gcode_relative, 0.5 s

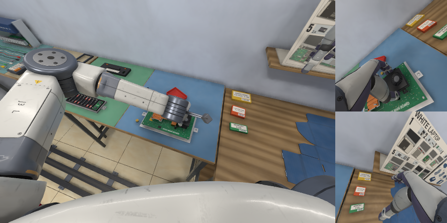R 410 -450 366, 0 0 -100, 62 -79 0, 96, tips 15 -12 123, 21 106 124, 4 106 125, -13 107 122, -28 104 102. L 432 -106 75, 0 0 -100, -90 43 0, 54, tips 15 -11 124, 23 -80 125, 6 -80 125, -10 -41 58, -22 -40 53. Base. Head -5 54. Camera 122 -6 564, 59 -5 -81, -9 -100 0

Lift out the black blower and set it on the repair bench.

T2 G91 G1 X-0.6 Y0.3 Z4.9 A0.0 B0.0 C0.0 S39.2
T2 M100 (ring) 0.1 -2.5 -2.0
T2 M100 (little) -0.4 -0.9 -1.8
